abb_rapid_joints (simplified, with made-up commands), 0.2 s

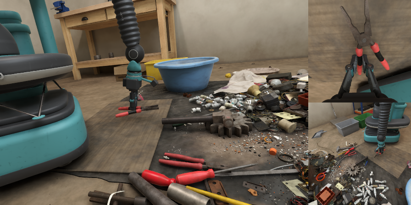R joints -93 62 113 33 16 8, 4 428 72, -12 -14 -98, 79 -62 0, 13. Torso joints 52. Camera 750 199 314, -87 39 -29, 44 89 -11
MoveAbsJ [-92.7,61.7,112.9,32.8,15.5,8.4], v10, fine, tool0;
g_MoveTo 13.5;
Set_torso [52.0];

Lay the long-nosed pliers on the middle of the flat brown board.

MoveAbsJ [-95.3,62.7,117.4,48.3,11.9,-5.0], v400, fine, tool0;
g_MoveTo 0.0;
